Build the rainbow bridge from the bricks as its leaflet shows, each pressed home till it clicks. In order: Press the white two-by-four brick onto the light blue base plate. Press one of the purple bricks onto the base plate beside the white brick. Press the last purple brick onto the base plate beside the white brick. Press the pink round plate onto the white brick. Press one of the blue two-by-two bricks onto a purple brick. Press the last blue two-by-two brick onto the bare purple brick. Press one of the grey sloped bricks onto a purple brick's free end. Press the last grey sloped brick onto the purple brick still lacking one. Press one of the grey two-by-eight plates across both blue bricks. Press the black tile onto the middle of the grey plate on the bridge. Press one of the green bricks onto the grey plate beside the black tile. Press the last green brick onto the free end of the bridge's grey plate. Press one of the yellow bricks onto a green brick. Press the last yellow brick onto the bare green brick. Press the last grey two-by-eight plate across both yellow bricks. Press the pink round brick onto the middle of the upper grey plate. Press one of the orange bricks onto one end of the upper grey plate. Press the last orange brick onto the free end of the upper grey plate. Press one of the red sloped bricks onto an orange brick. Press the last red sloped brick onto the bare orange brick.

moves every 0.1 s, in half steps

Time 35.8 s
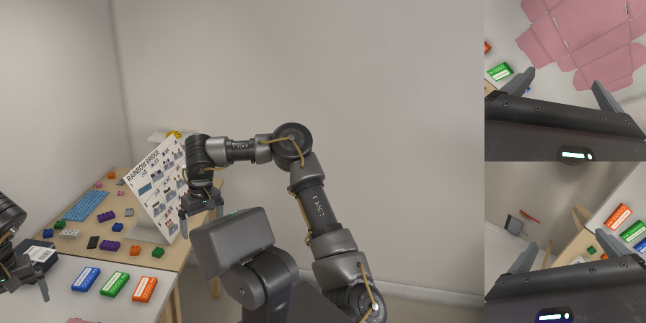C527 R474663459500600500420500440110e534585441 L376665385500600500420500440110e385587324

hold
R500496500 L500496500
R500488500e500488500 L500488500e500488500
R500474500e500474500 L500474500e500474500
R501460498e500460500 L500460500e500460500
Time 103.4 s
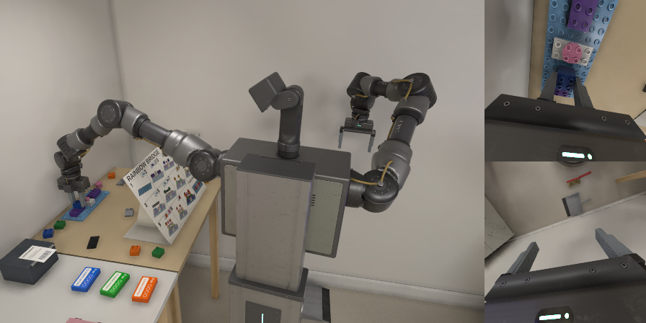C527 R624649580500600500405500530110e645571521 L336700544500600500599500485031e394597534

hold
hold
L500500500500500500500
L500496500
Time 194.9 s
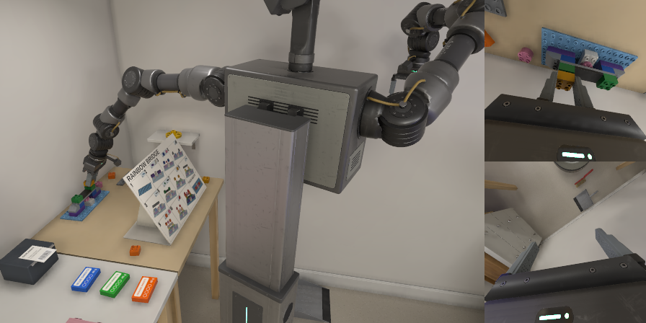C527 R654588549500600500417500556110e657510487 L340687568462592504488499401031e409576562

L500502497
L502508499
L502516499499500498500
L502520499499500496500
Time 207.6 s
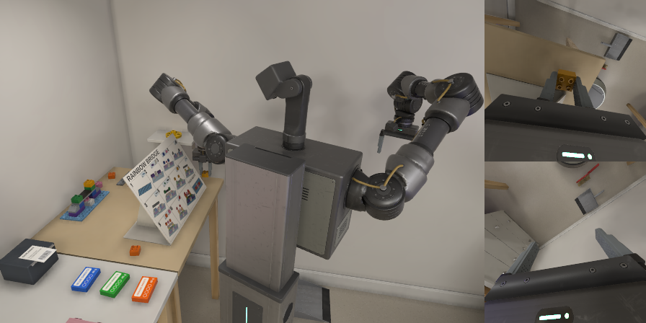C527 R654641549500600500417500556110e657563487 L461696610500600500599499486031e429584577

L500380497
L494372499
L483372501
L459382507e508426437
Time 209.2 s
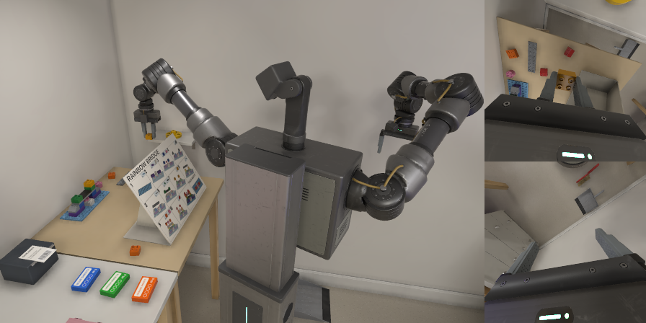C527 R654641549500600500417500556110e657563487 L392655622501600499599499486031e427571566

L372502478
L385502449501502502500
L402502423
L420500400
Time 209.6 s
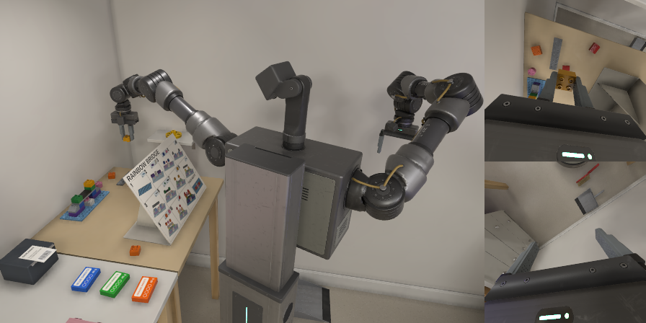C527 R654641549500600500417500556110e657564487 L369656613501600500599499485031e422580566

L432498388
L442498380
L446500379
L446500379
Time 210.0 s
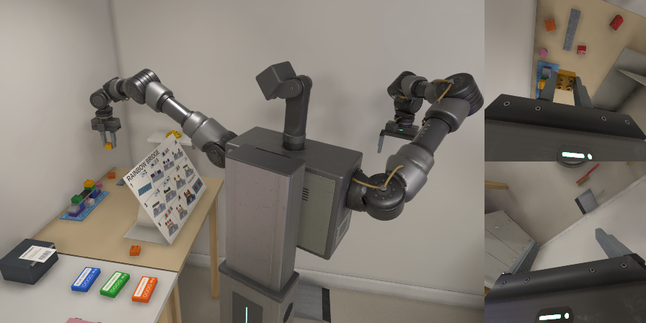C527 R654641549500600500417500556110e657564487 L356656591501600501599499485031e414576551

L445498380
L445498377
L446500379
L447512383
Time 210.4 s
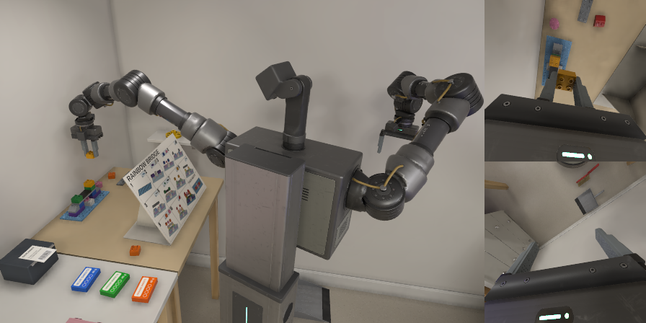C527 R654641549500600500417500556110e657564487 L346656567501600500599499485031e409575538

L448528388
L455556403
L464586424
L477602449
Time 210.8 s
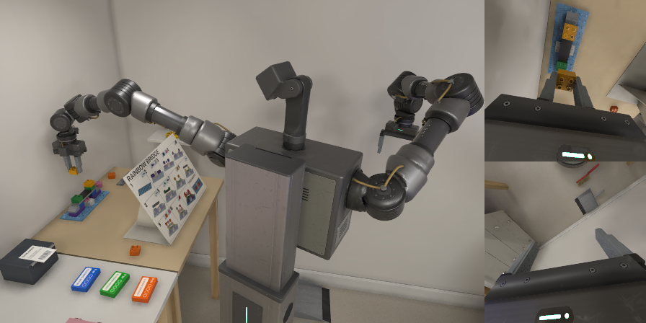C527 R654641549500600500417500556110e657564487 L337666547501600500599499485031e403582528

L488600476
L497586493e480556491
L500564500
L501542502
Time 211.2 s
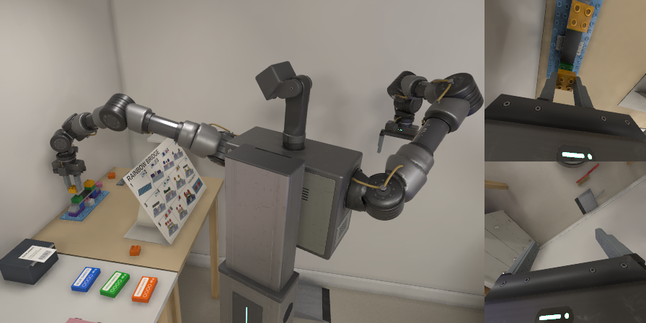C527 R654641549500600500417500556110e657563487 L335683544501600500599499485031e399593526

hold
hold
hold
hold
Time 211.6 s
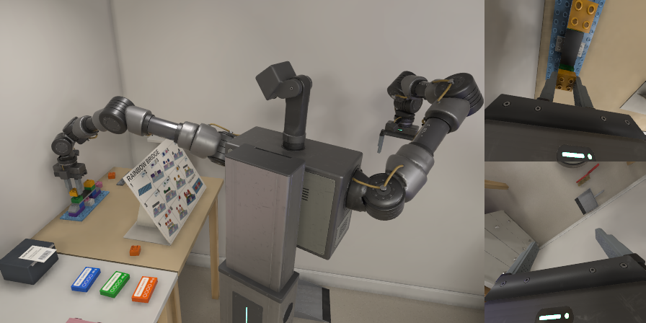C527 R654641549500600500417500556110e657563487 L335685544500600500599500485031e398595526

hold
L500506500
L500512500
L500514500
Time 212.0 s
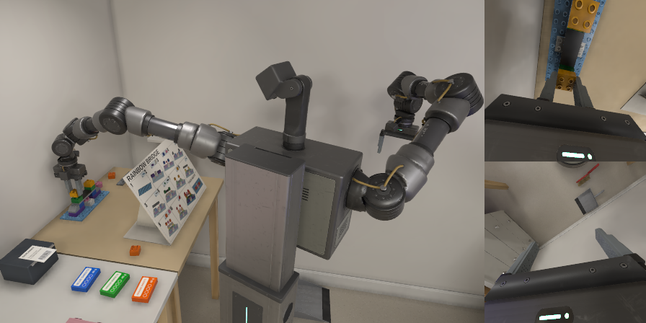C527 R654641549500600500417500556110e657563487 L335687544500600500599500485031e398595526

L498512501
L499506498
L500502497
L502500496
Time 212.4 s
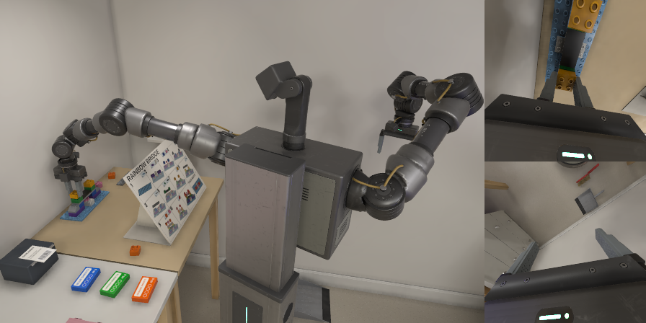C527 R654641549500600500417500556110e657563487 L335688544500600500599500485031e398597526

L503500500
hold
L500500503
L497500503
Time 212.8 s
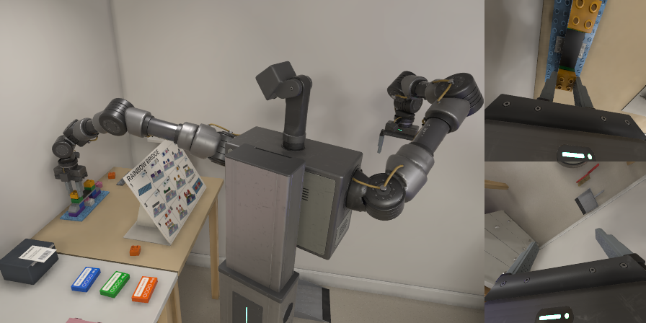C527 R654641549500600500417500556110e657563487 L335688544500600500599500485031e398596526

L497500500
L499502498
L502504499
L502510499
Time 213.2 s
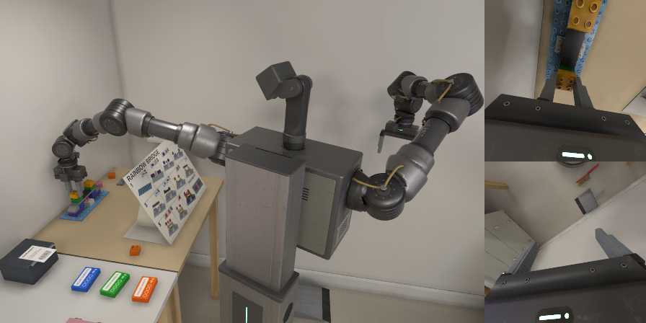C527 R654641549500600500417500556110e657563487 L335688544500600500599500485031e398597526

L502516499
L502522499
L502524499
L503522500
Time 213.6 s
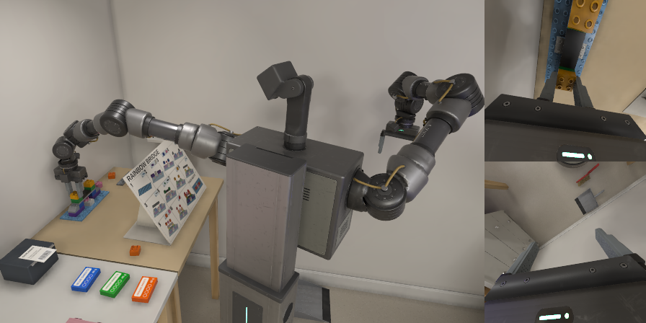C527 R655642549500600500417500556110e657563487 L335689544500600500599500485031e397598526

hold
L503514500
L501508502
L501504502
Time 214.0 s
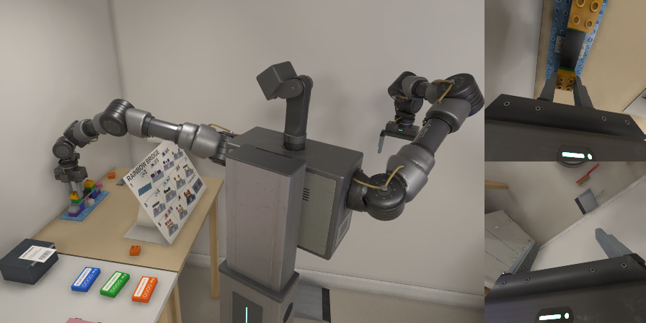C527 R654642549500600500417500556110e658564487 L335689544500600500599500485031e398597526

L500502500
hold
hold
L500502500500500500516
hold
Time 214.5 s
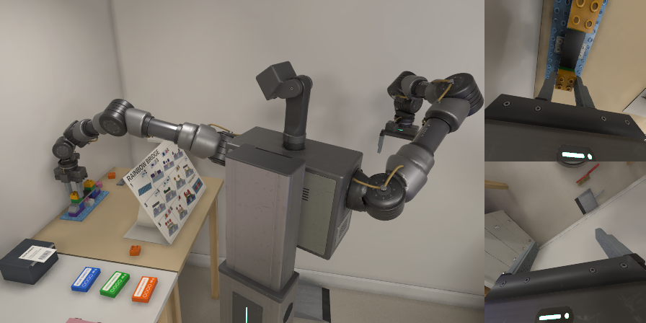C527 R654641549500600500417500556110e657563487 L335689544500600500599500485042e398597526

hold
hold
L502488499
L502466499
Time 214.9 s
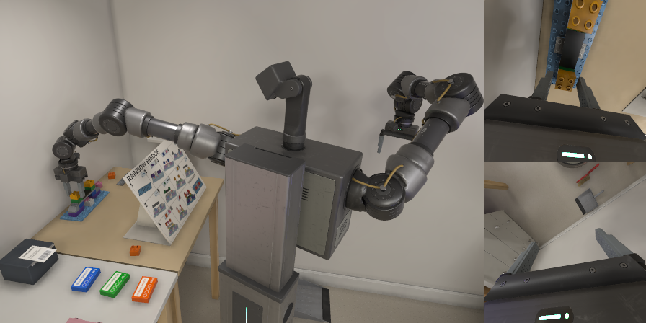C527 R654641549500600500417500556110e657563487 L335688544500600500599500485047e398597526

L506450513502500499500
L515444537504500499500
L527456568507500499500
L538476595507500499500
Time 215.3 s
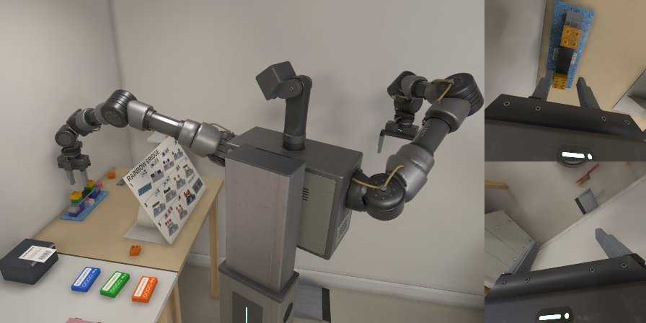C527 R654641549500600500417500556110e657563487 L338678553500600503599500485047e400589527

L545496613509502498500
L545506620509502498500
L545508623509500498500e508514545
L545508620509500498500
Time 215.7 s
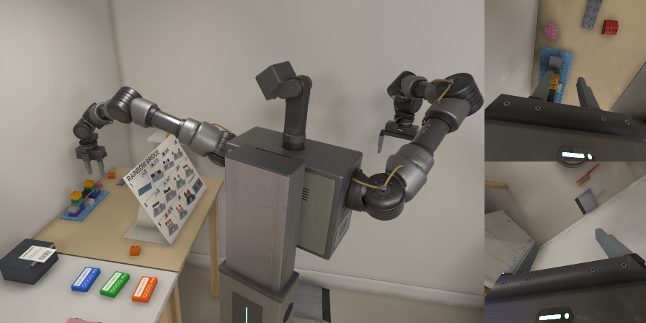C527 R654641549500600500417500556110e657563487 L347679577501600508599500485047e402589536

L547508619509500498500
L546510617510500500500
L545520616510500500500
L543534614512500498500
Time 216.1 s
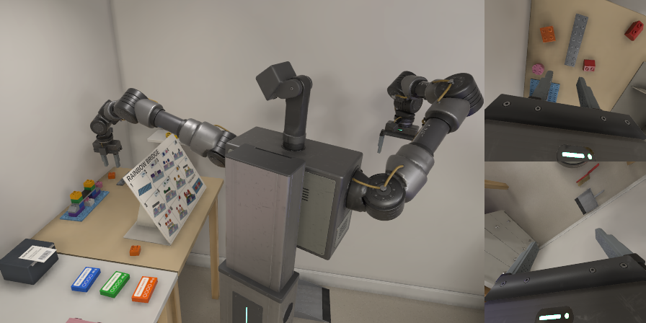C527 R654641549500600500417500556110e657563487 L356682600502599514599500484047e404593547

L537550596509502498500
L528562573509502498500
L516564546507500499500
L509556524
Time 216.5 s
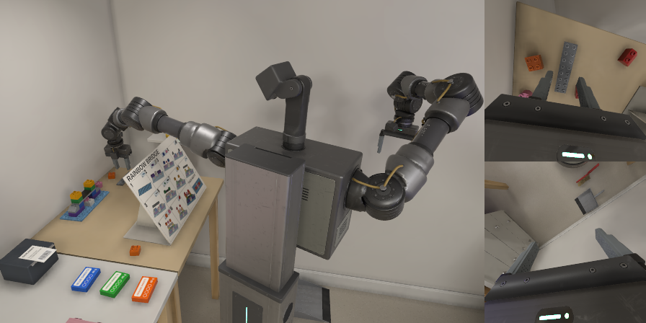C527 R654641549500600500417500556110e657564487 L361694613503598519599500484047e406604556

L503536507503500500500
L501516502
L500504500
hold
hold
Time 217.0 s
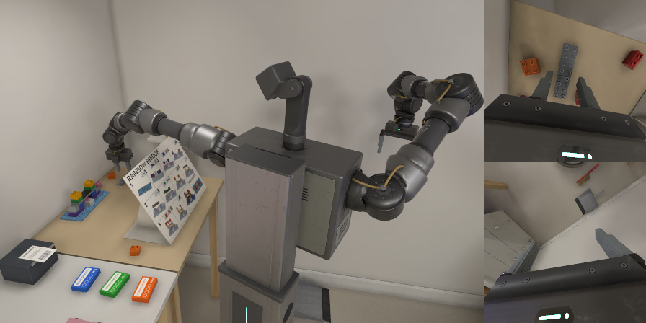C527 R654641549500600500417500556110e657564487 L362698614503598520599500484047e406607556

L499514498
L499530498
L502540499
L502538499
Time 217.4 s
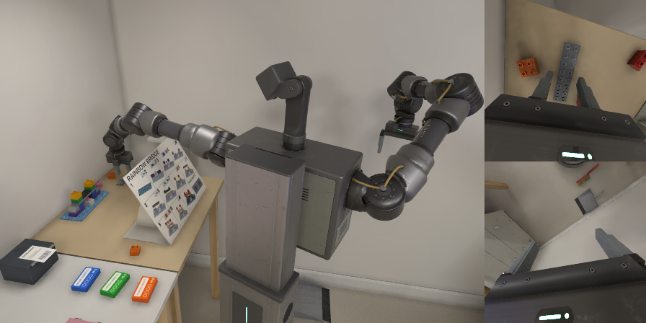C527 R654641549500600500417500556110e657564487 L361702613503598520599500484047e406610557

L502528499503500500500
L500518500
hold
hold
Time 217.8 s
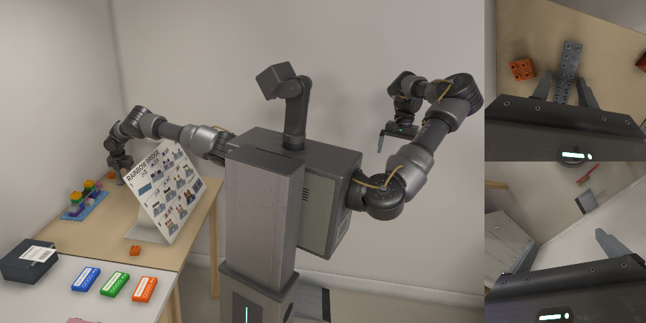C527 R654641549500600500417500556110e657564487 L361707613503598521599500484047e406612557

L500500500
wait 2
L502500499500500500460
L502500499500500500460
L500500500500500500460
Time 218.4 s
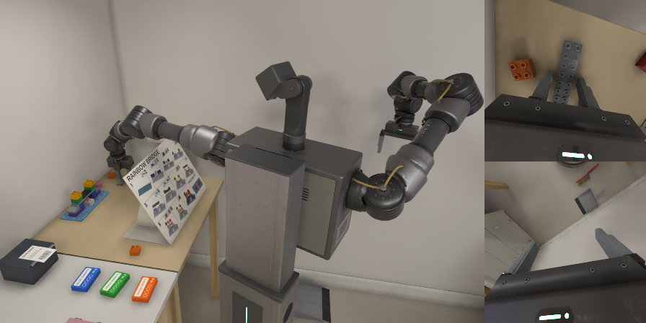C527 R654641549500600500417500556110e657564487 L362707613503598521599500484040e406612557

L500498500500500500460
hold
hold
L499488498
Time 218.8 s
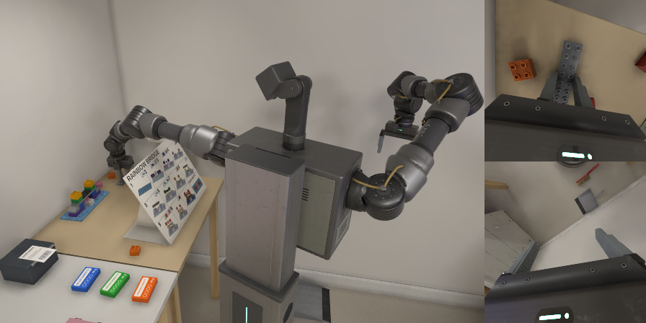C527 R654641549500600500417500556110e657564487 L362707613503598521599500484031e406612557

L499468498
L499440498
L500416497e500456487
L497400490
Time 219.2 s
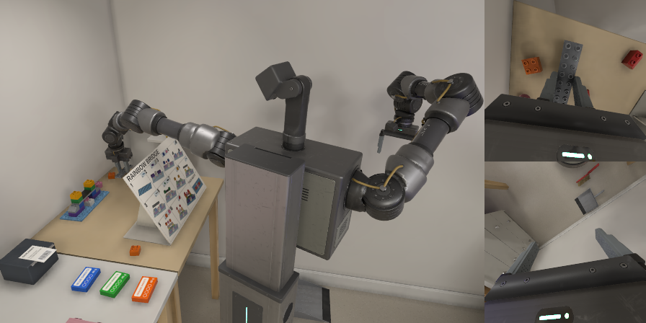C527 R654641549500600500417500556110e657564487 L361694613503598521599501484031e405606555

L491392476
L478398451499498498500
L470416424
L459444402
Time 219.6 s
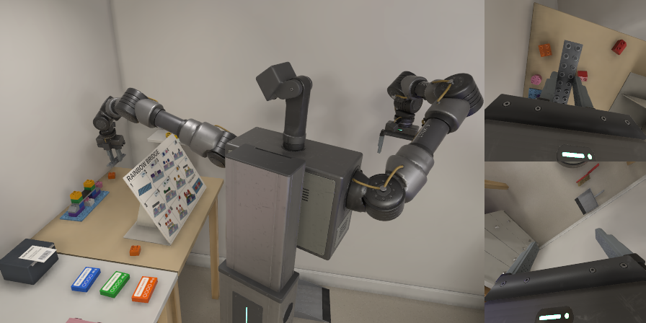C527 R654641549500600500417500556110e657564487 L357676602503598521599500485031e405593547

L452470390
L451488385
L450496384
L450500384
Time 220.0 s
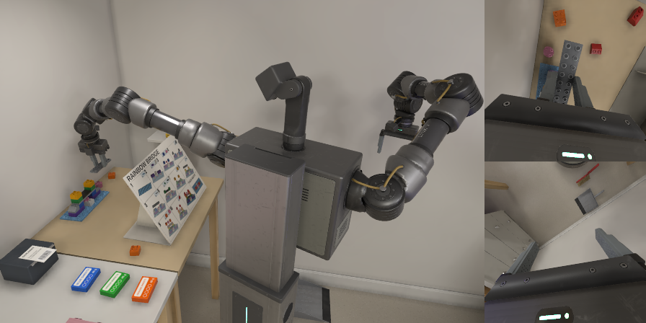C527 R654641549500600500417500556110e657564487 L347673580504598521599500485031e402588532

L450504384
L455510393
L460520406
L470528431
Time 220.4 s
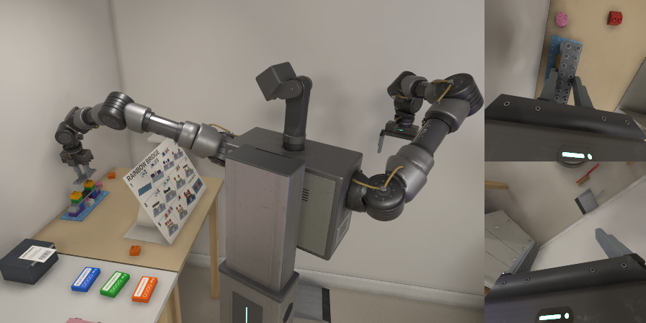C527 R654641549500600500417500556110e657564487 L338676560504598521599500485031e399590522

L482532458
L491528479
hold
L500504497
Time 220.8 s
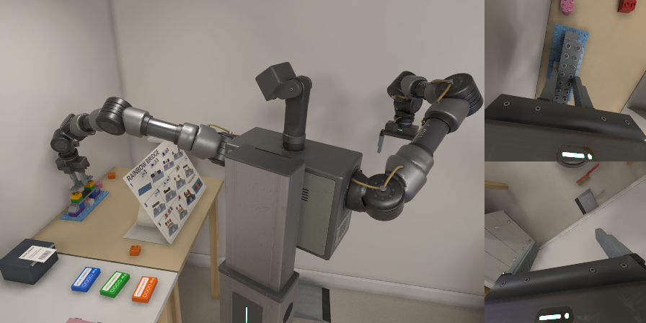C527 R654641549500600500417500556110e657564487 L337681556504598521599500485031e398594519

hold
hold
L500506500
L499512498
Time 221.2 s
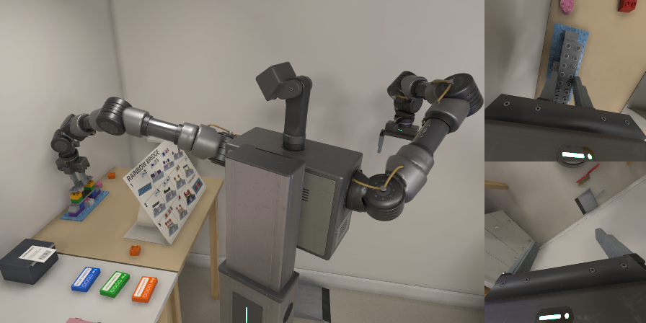C527 R654641549500600500417500556110e657564487 L337681556503598521599500485031e398594519

L497514500
L497510500
L500508500
L502504499
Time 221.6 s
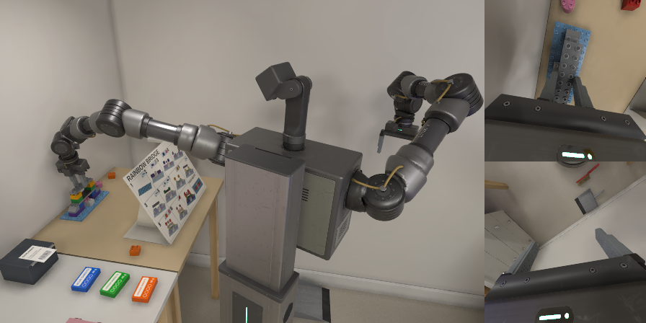C527 R654641549500600500417500556110e657564487 L336683556503598521599500485031e397595520

L504500499
L504500499
L501500502
L498500504
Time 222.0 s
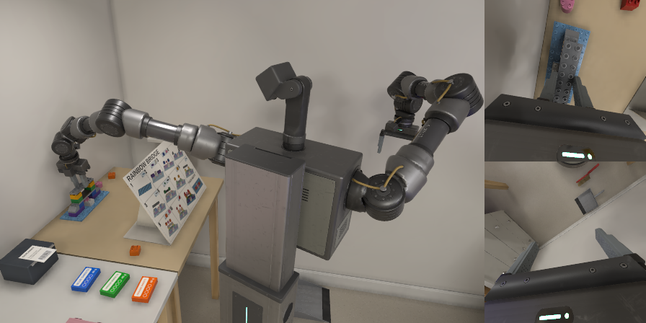C527 R654641549500600500417500556110e657564487 L337683556503598521599500485031e397595519

L497502503
L497502500
L500502497
L502502499
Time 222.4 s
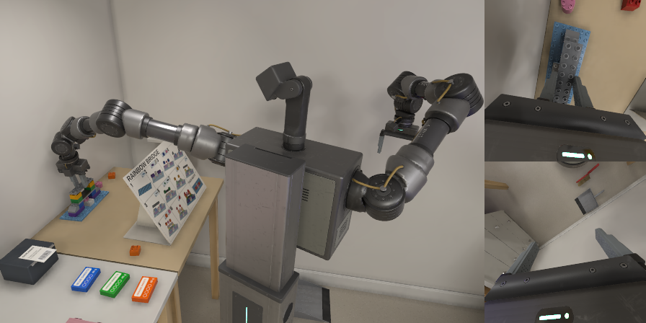C527 R654641549500600500417500556110e657564487 L336684556503598521599500485031e397596520

L502510499
L503518500498500501500
L501524502
L501530502
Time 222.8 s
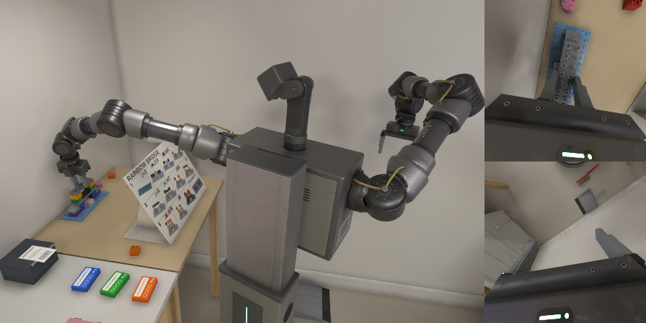C527 R655642549500600500417500556110e657564487 L337684556502598521599502485031e397596519

L501532502
L501526502
L501516502
L503508500
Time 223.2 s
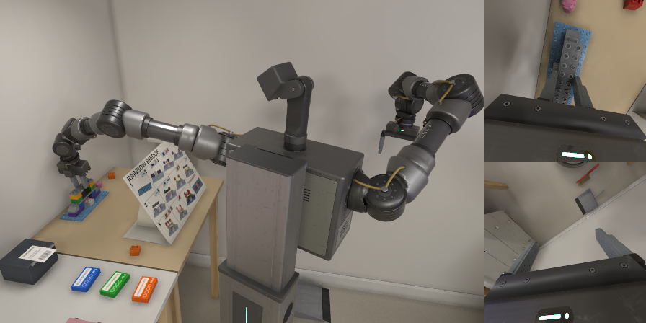C527 R655642549500600500417500556110e657564487 L337684556502598521599502485031e397596519

L502504499497500497500
L502502499
hold
hold
L502500499499500498517
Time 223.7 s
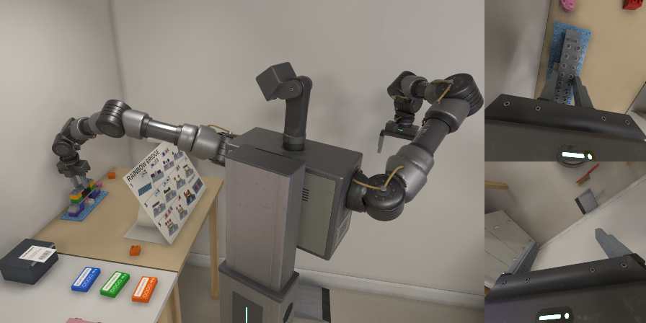C527 R654641549500600500417500556110e657564487 L337684556502598521599501485031e397596519

hold
hold
hold
L500500500
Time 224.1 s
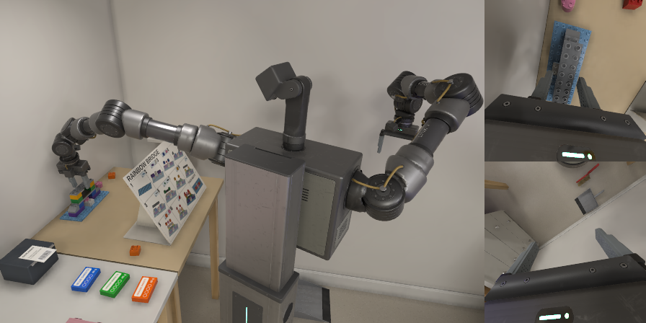C527 R654641549500600500417500556110e657564487 L337685556503598521599500485048e397596519

hold
L500488500
L500468500
L505444506e507470499
